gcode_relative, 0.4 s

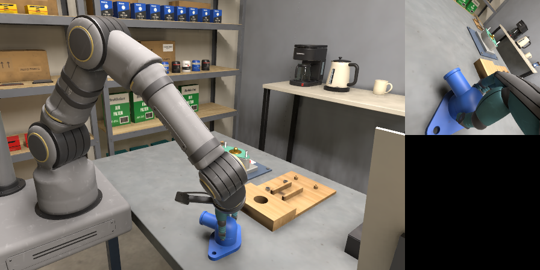R 313 -287 860, 1 0 -100, 82 58 1, 42, tips 14 16 104, 17 72 108, 3 70 106. Base. Camera -43 -661 1266, 57 75 -34, 80 -60 2

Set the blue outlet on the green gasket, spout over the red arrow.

G91 G1 X0.6 Y0.6 Z28.0 A0.0 B0.0 C0.0 S26.3
M100 (thumb) 0.1 1.1 -0.5
M100 (index) 0.3 -4.3 -1.8
M100 (middle) 0.3 -7.4 -3.0
